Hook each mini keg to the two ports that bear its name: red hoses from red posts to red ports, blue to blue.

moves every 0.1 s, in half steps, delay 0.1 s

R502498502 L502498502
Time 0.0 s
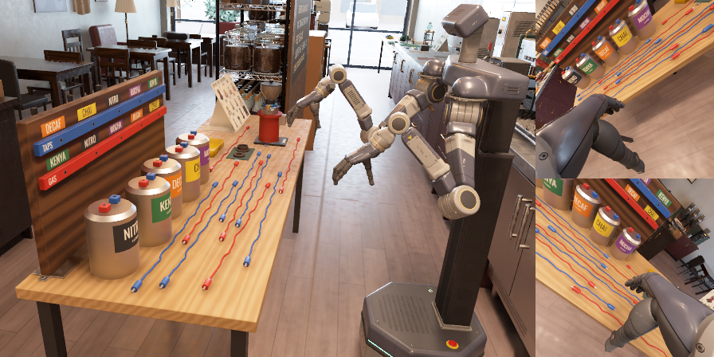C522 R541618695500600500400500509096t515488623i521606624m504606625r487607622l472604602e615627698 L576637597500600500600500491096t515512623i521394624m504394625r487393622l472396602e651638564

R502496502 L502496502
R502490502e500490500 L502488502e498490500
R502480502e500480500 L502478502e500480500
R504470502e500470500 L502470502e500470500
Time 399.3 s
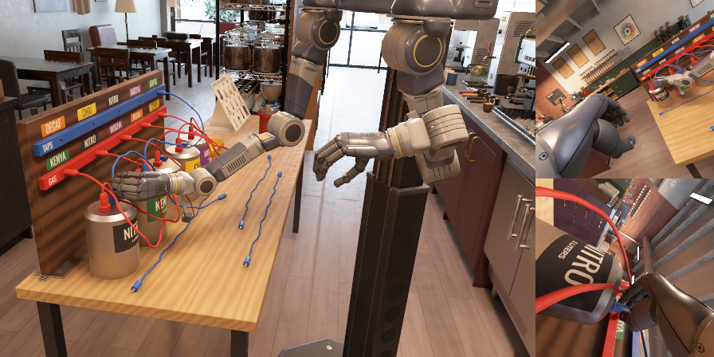C522 R403626533401505512487478403009t507535624i520558627m499560627r486555623l472549609e516593586 L535583466454588514588547492027t515474624i521433625m504432625r487432621l473430609e606588514

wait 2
R501532508501500492500
R501520506501500494500
R498510502500500496500
R498502500500500498500t513548473i498470485m506482492r503490495
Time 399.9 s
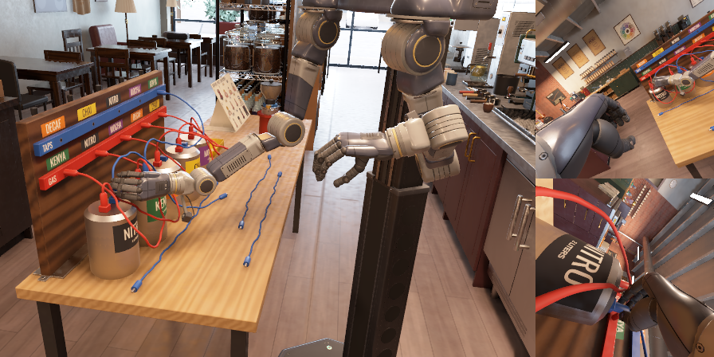C522 R403626533401505512487478403009t508535624i521558627m499560627r486554623l472549609e517593587 L534583466454588515588547492027t515474624i521433625m504432625r487432621l473430609e606588514

R498502500t511539481i499478490m505485493r502495497l499504501
Rt507514495i499497497m502498497r501506499l499512501
R498504500t505494500i500511500m501508499r500514500l500519500
Rt506491500i501510499m502508498r500512499
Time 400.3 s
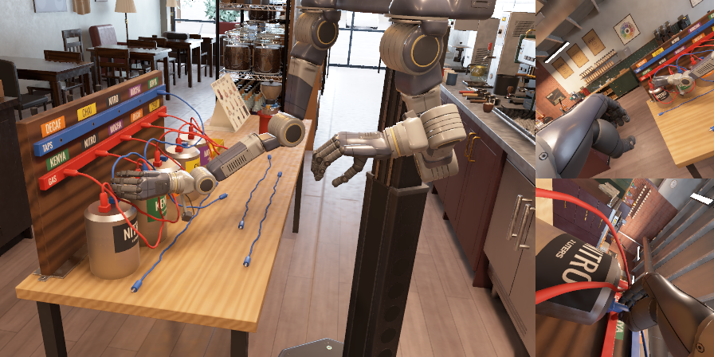C522 R403625533401505512487478403011t509534624i520558627m502561627r487556623l471554610e518593587 L534583466454588514588547492027t515474624i521433625m504432625r487432621l473430609e606588514

Rt507491500i501509499m501506498r500510499l501507499
Rt503495500i501506498m501505498r500503499l501503499
Rt500499500r500500499
R504496500t499501501i500503500r500499500
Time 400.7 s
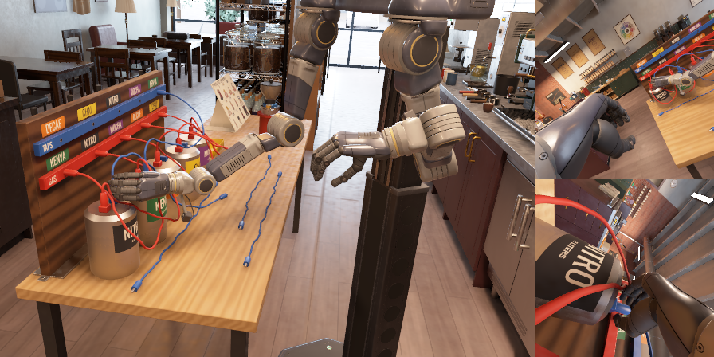C522 R402626533401506512487478403027t516525624i521568625m504566624r487569621l472568609e517593587 L533583466454588514588547492027t515474624i521433625m504432625r487432621l473430609e606588514

R522490496498500500500m501503501
R541482492498500498500t499501500m501503502
R557466491497498494500i499500501
R564450492499496490500m500501501
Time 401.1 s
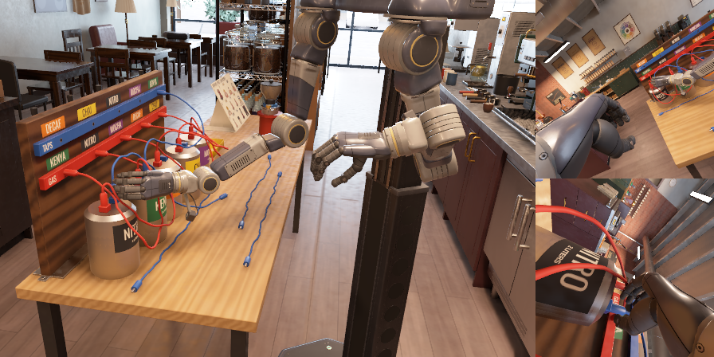C522 R405625532401507512487478403029t515526625i521570625m505568624r487568621l473570609e522594588 L534583466454588514588547492027t515474624i521433625m504432625r487432621l473430609e606588514

R558436499501494488500i500498501m499498500
R550426501501492486500i500497500m499497500
R549424510500492482500
R554426519502492478500
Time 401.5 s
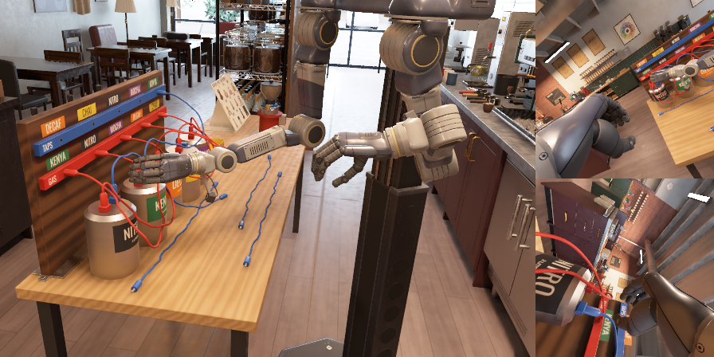C522 R418614531401515508489479403028t515526624i521569626m504569625r487568621l473570609e536596596 L534583466454588515588547492027t515474624i521433625m504432625r487432621l473430609e606588514

R562434539502494474500
R569444556497496468500
R577452569490496461500
R577458577482498455500
